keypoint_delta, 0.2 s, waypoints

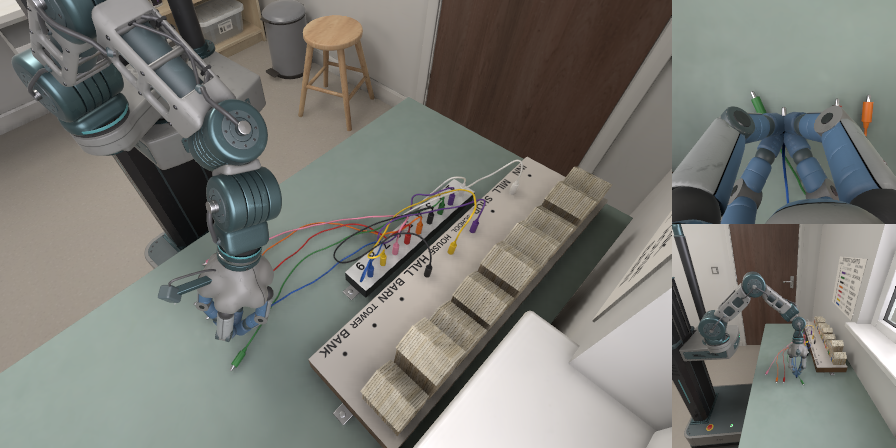R -199 603 253, -27 94 -22, 9 25 96, 4, tips 0 -10 157, 11 0 158, 0 13 160, -13 0 160. Camera 1404, -4 80 60, 100 5 0

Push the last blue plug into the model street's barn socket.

R509480514512499490510499481t500503498i495500497m500489495r511500495
